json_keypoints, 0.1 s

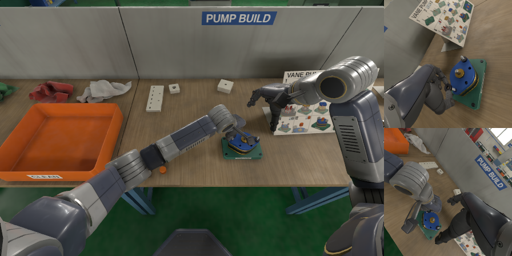R 463 -221 301, 0 0 -100, 92 39 0, 95, tips 15 -8 124, 23 102 125, 6 102 125, -10 40 66, -21 39 59. L 517 -175 105, 4 2 -100, -71 70 -2, 8, tips 17 -31 106, 18 -62 108, 7 -45 64, -10 -42 57, -22 -41 52. Base. Head 0 53. Camera 108 -2 706, 60 0 -80, 0 -100 0
{"right": {"points": [463.3, -221.6, 420.9, 409.8, -243.9, 301.1, 515.9, -198.7, 300.8], "thumb": [14.9, -8.2, 124.2], "index": [23.3, 102.2, 125.5], "middle": [6.3, 102.2, 125.4], "ring": [-10.0, 40.1, 66.0], "little": [-21.4, 38.9, 59.5]}, "left": {"points": [511.7, -177.5, 224.9, 507.0, -165.4, 104.8, 526.7, -184.8, 105.3], "thumb": [16.8, -30.8, 106.5], "index": [17.9, -62.1, 108.2], "middle": [6.6, -44.9, 64.3], "ring": [-10.0, -41.9, 57.0], "little": [-21.8, -41.3, 51.8]}, "base": [0.0, 0.0, 0.000], "head": [-0.001, 0.926]}

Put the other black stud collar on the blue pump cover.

{"right": {"points": [463.4, -221.4, 421.0, 409.7, -243.8, 301.2, 515.9, -198.5, 300.8], "thumb": [14.7, -8.3, 124.6], "index": [23.3, 101.6, 125.5], "middle": [6.2, 102.0, 125.4], "ring": [-10.0, 40.0, 66.0], "little": [-21.3, 38.9, 59.7]}, "left": {"points": [510.0, -177.6, 222.1, 509.0, -168.1, 102.0, 523.2, -182.1, 102.5], "thumb": [16.3, -32.6, 105.4], "index": [18.3, -57.1, 105.8], "middle": [6.6, -45.0, 64.3], "ring": [-10.0, -42.1, 56.9], "little": [-21.2, -40.9, 52.0]}}
